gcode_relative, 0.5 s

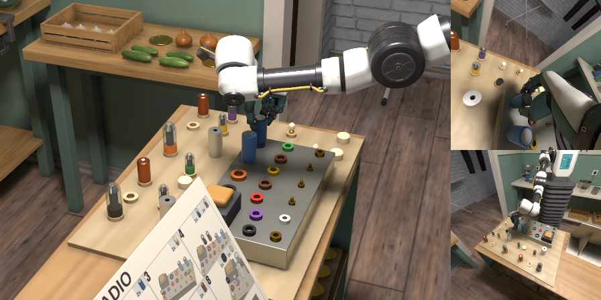R 523 -419 124, 0 0 -100, -69 -72 0, 25, tips 12 25 124, 24 65 126, 6 66 125, -10 43 56, -22 42 51. Base. Camera 636 896 882, -2 -84 -53, -100 3 0

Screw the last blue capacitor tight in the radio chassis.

G91 G1 X0.3 Y-0.3 Z-1.0 A0.0 B-0.2 C24.2 S38.0
M100 (thumb) 1.0 -7.0 0.2
M100 (index) -0.8 9.7 0.4
M100 (middle) 0.0 8.4 0.6
M100 (ring) 0.3 -1.4 3.4
M100 (little) -0.7 -0.6 3.0
